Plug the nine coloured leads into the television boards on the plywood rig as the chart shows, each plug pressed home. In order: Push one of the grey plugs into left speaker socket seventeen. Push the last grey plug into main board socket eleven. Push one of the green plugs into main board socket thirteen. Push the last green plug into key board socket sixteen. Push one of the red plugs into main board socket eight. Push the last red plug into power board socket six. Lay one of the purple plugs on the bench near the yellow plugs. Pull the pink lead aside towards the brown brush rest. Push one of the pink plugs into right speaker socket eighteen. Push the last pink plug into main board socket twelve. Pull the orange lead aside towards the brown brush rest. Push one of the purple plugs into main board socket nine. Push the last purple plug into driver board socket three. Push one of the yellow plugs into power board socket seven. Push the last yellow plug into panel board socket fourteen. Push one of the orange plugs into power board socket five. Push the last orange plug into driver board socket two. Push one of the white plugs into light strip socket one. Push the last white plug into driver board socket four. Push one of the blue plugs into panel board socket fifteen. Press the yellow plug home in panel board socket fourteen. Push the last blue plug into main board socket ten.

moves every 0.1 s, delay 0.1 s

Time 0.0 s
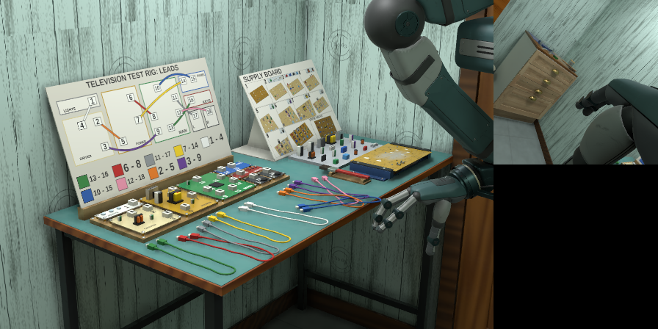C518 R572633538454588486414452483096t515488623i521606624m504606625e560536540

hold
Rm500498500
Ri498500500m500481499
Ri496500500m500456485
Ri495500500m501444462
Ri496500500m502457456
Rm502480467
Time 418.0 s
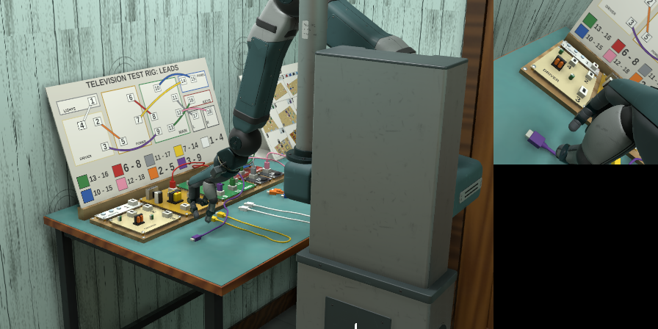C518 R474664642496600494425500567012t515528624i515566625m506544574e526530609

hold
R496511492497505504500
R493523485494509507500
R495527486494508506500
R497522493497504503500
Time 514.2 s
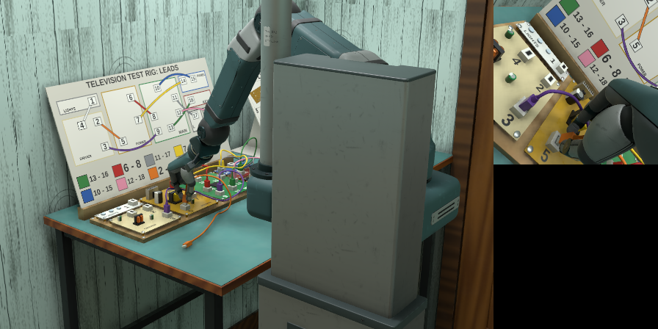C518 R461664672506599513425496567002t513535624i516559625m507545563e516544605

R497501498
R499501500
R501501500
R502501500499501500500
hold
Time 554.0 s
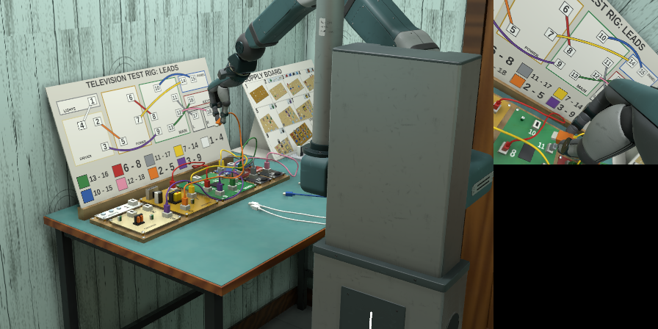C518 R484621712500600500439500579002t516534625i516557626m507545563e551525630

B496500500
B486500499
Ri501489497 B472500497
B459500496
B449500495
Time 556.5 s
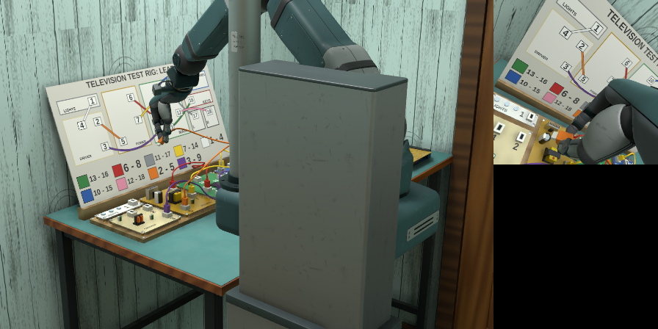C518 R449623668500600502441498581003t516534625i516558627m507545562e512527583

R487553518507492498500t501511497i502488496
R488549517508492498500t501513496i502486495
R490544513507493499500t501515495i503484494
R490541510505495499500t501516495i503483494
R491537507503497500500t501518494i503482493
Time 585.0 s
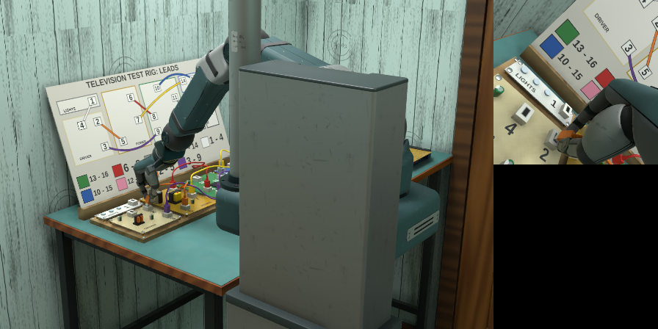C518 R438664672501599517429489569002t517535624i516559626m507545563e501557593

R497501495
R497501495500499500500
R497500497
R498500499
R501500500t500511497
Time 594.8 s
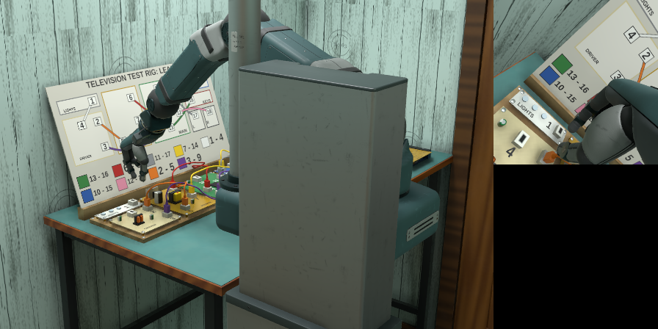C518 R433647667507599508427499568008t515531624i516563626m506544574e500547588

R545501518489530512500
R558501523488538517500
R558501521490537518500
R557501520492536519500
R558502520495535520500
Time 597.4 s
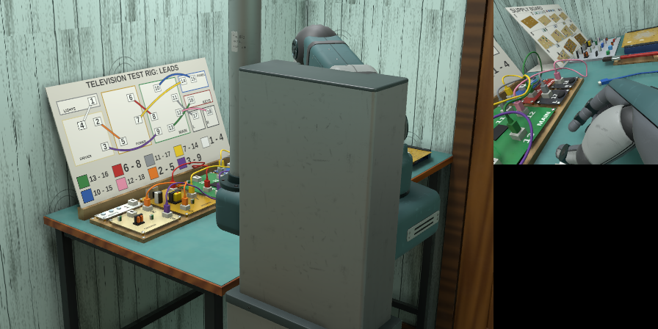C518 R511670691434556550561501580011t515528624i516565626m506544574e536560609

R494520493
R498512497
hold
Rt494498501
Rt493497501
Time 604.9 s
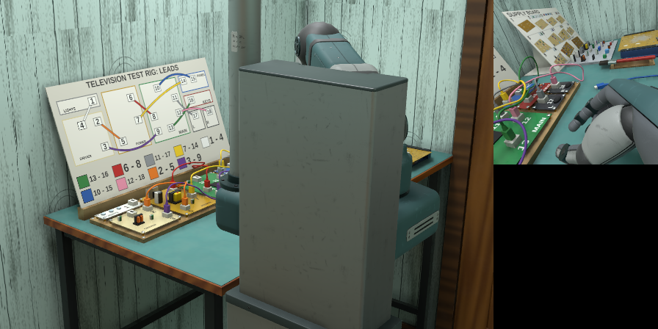C518 R515665693435556552562500578011t515528624i516565625m506544574e538557609

R492507493500498500500
R485513486500497500500
R485517485500497500500
R490517490500498500500
R495516494
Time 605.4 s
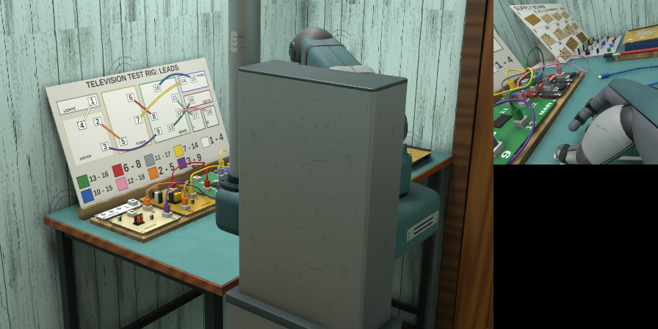C518 R510671688434556549560500580012t515528624i515565625m506544574e535561609

R497514498
R499510499
Rt496499500
Rt492498501
Rt491498501
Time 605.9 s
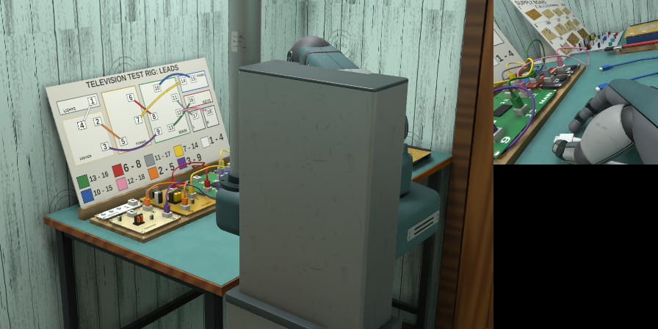C518 R509674688433556549559500581010t522530624i515565625m506544574e534564610

Rt489497501
Rt488497500
Rt490503500i500495500
R502505499t493504500
R502506499t494504500i500495500
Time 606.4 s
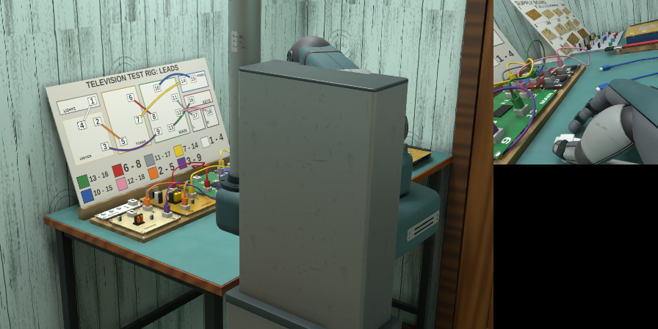C518 R509674687433555549559500581007t521531625i515562626m506544574e534564610

Rt494505500i500495500
Rt493506499i501495500
Ri500495500
Rt492507499i500499500
R502503500
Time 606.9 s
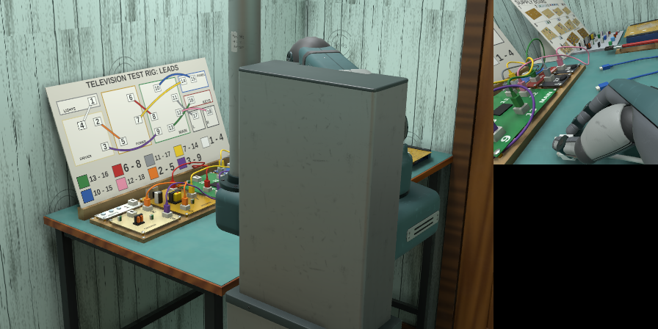C518 R509675687433556549559500581001t523534625i516558626m506544574e534565610

R502496500
R502487500t492506498i501493498
R501480500t495511496i502486496m500500497
R500477500t500515494i503481493
R500484500m500500497
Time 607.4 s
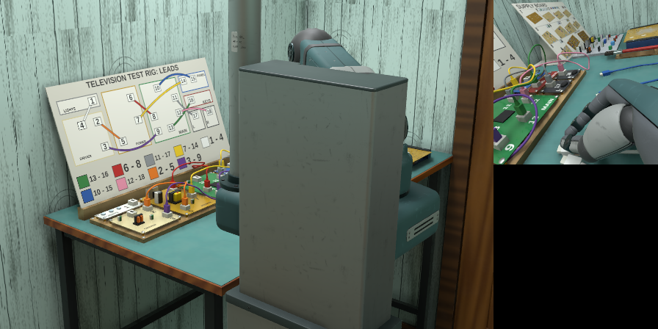C518 R509668687433556549559500581000t516541623i517551624m506544572e535558609

R500493500t499501501i500499501m500500502
Ri500500501
Rt500502501
R500499500t500501499i500497499
R506493503500501500500t500499499i500501500
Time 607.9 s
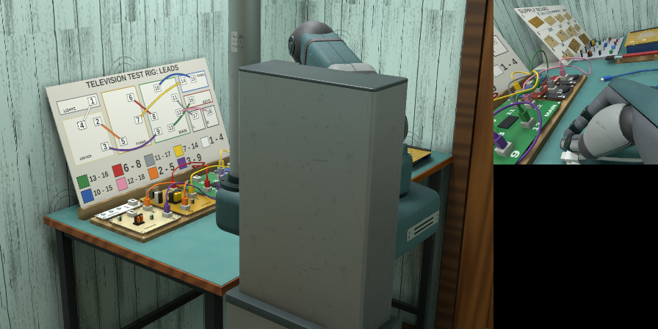C518 R509666687433556549559500581000t515539625i517550625m506544574e535556608

R514486506500503500500t500494499i499509501
R518492508500503500500t500490500i498515501
R518505508500503500500t500491500i499510500
R513509506500503500500i499511499
hold
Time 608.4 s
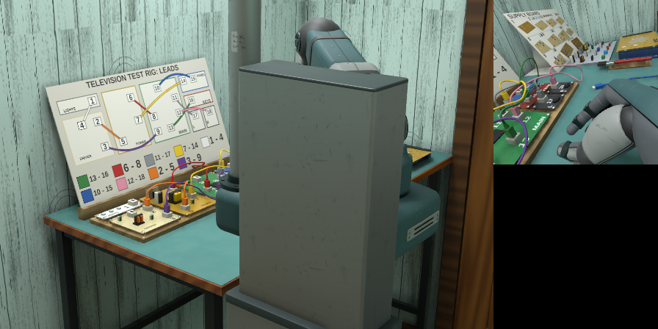C518 R517665691436556552563500578008t515529624i516561626m506544574e538556609

hold
R501500500500500500500i500502500
R500501500
R492505496500498500500
R483510491500497500500
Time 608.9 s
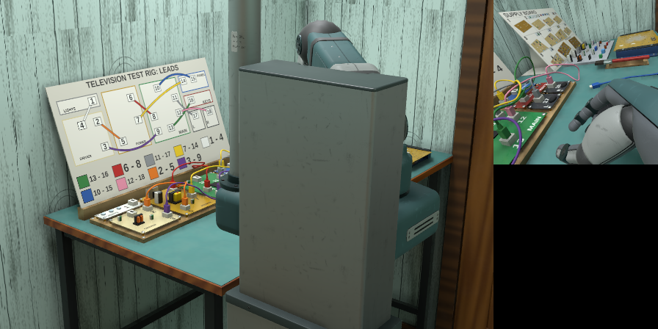C518 R515667690435556551562500578012t515528624i515566626m506544574e538557609

R481515490500496500500
R485518492
R492517495
R496516497500499500500
R499511499
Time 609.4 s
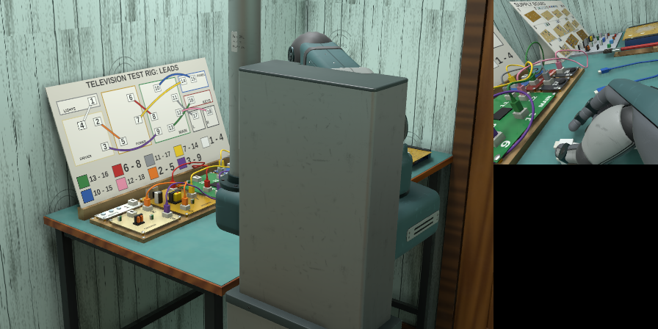C518 R509674687433556549559500580010t521530624i515566626m506544574e534563610

hold
Rt492497500
Rt490497500
Rt488497500
R501492499t487496501
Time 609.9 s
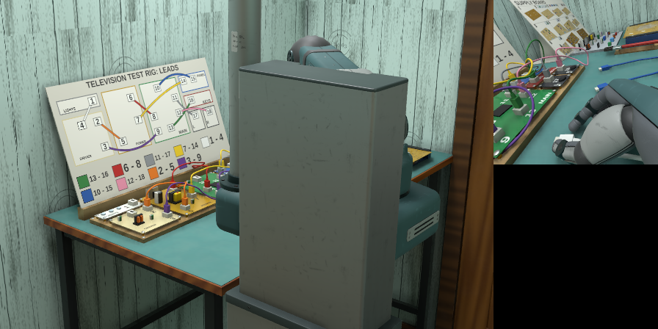C518 R509674687433556549559500580010t521530624i515566626m506544574e534564610

R501473499t486496501
R501469500t490497500
R501481500t502500500
Rt506502500
hold
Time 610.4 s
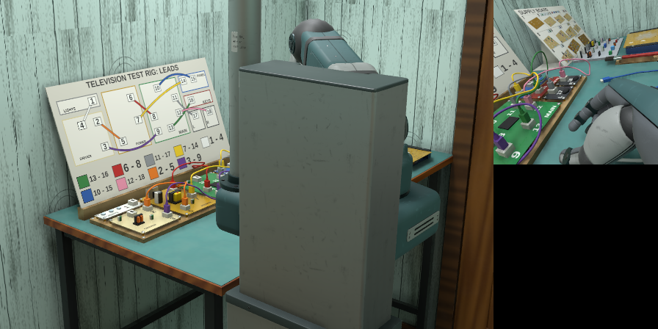C518 R510665687433556549559500580013t512526625i515566626m506544574e535555608

hold
R507503497500501500500
R519509494500503500500
R523514492501504501500
R520517493501503501500
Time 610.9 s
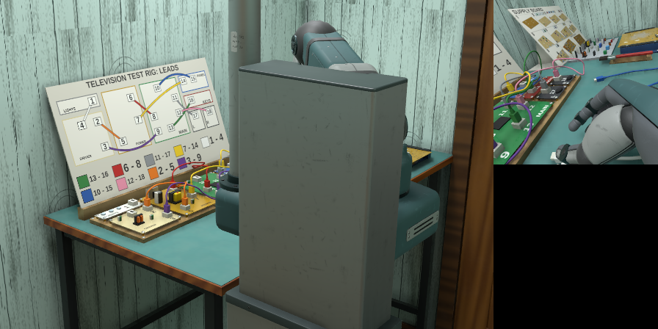C518 R515668685435556552562500578012t515528625i515566626m506544574e537557609

R512518496500502500500
R506516498
R503512499
hold
hold
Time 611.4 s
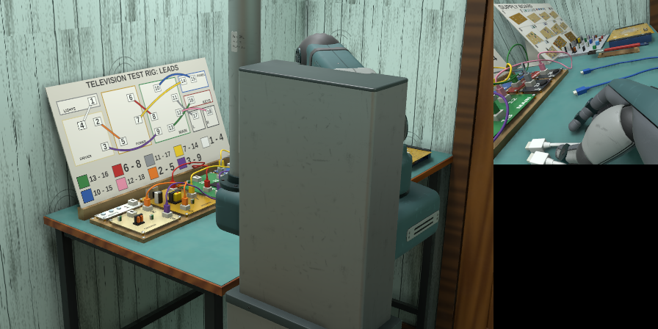C518 R518675684436556553563500577012t516528625i515566626m506544574e539563610

hold
Rt499493500i500507500
Rt499489499i500509500
Rt498487499
Rt498490499
Rt498493500
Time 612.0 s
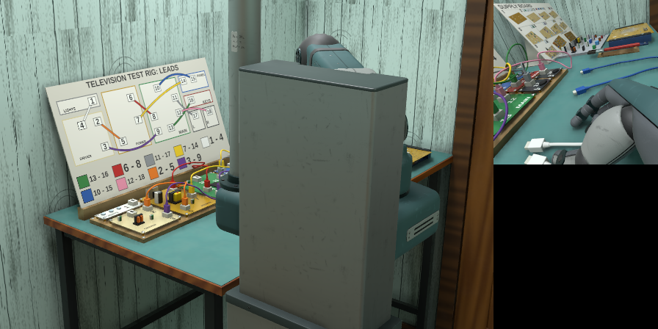C518 R519675684436556553564500577027t515516624i516574626m506544574e539563610

hold
R500501499
R498501496t498499500
R497500493500499500500t498500500
R496499492t499505500i500494499
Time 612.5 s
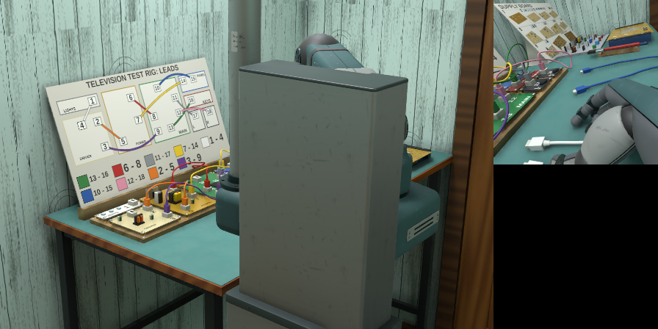C518 R518675682436556552563500578029t516515624i516575626m506544574e538563610

R496495493500499500500t500512499i501489498m500500497
R498486498t501517498i501484497
R499478506t500500501i499505501m500500501
R500477521500501500500t500494501m500500502
R500482531
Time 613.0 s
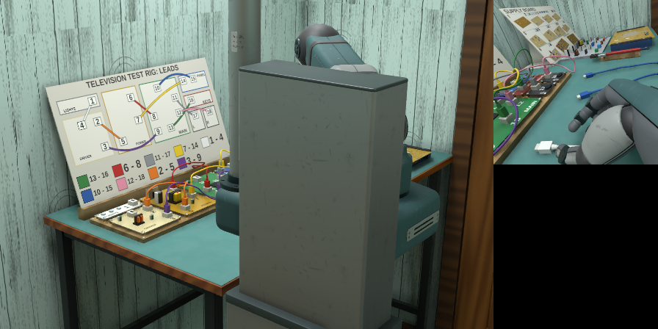C518 R517668684435556552563500578019t515523624i515570625m506544574e538557609

R500490524t500496500
hold
R501498501
R501499500
hold
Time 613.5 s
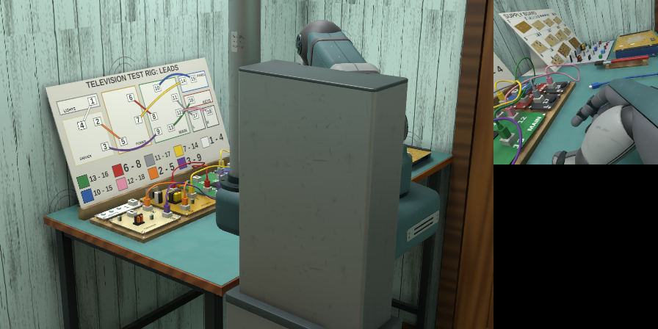C518 R517665690436556553563500577025t515519624i515575626m506544574e539556609

Rt500501500i500497500
R494504496500499500500t500505500i500494500
R484510492500497500500i500494500
R480515490500496500500i500493499
R484517492500497500500t500504500
R491517495500498500500i500497500
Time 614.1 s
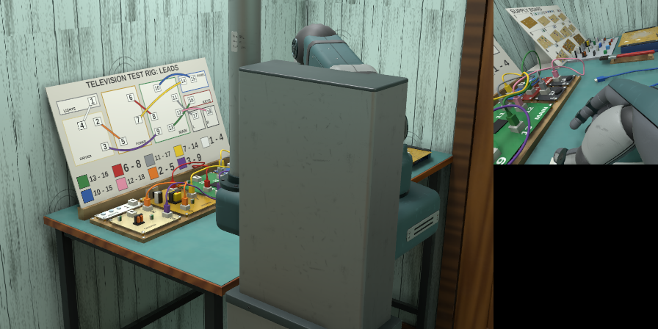C518 R511670688434556550560500580017t515523624i515568625m506544574e535560609

R495516497t500504500
R498511499i501497500
R500506500t501511498i502488497m500500498
Rt500501500i499500500m500500501
Rt498500500i499503500m500500501
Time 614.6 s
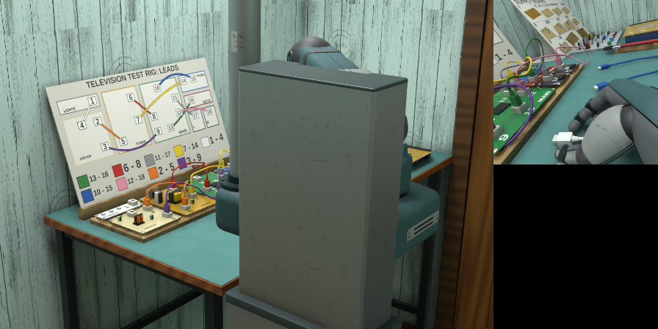C518 R509675687433556549559500580006t517530624i516560624m507544573e534565610

Rt498496501i499507501
Rt498502501i500499501
Ri500498501
R500502500t499505500
R500503500t499507500i500494500
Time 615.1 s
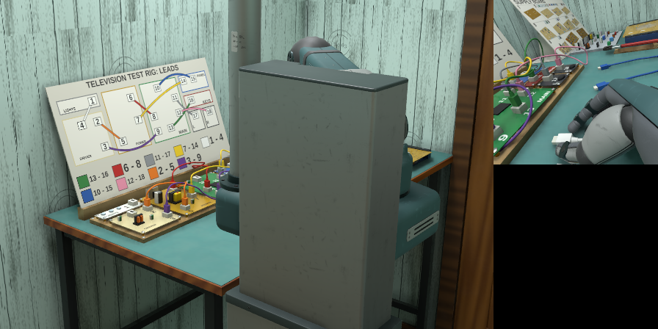C518 R510675687433556549559500580007t517531625i516562626m507544575e534565610

Ri500494500
Rt498506500i500494500
Rt499506498i501494498m500500499
R499502499t500513495i502488495m500500497
R500495499t500518492i503482492
